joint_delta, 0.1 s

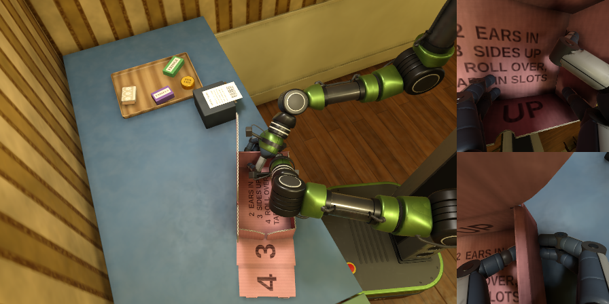R joints -5 -5 93 51 -54 74, 551 -106 17, 55 7 -83, -12 -98 -16, 16, tips 0 -17 127, 12 15 130, -12 16 129. L joints -16 7 85 56 -84 97, 473 -27 37, -4 -28 -96, -12 -95 28, 104, tips 0 57 147, 12 -67 145, -12 -61 147. Torso joints 639. Base. Camera 624 395 921, -2 -52 -86, -100 8 -3

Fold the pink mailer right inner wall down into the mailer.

R502501505497494505499t500501499i500500500m500500500 L511503460532507465522t500520494i500475490m500471490 T499 B500500500
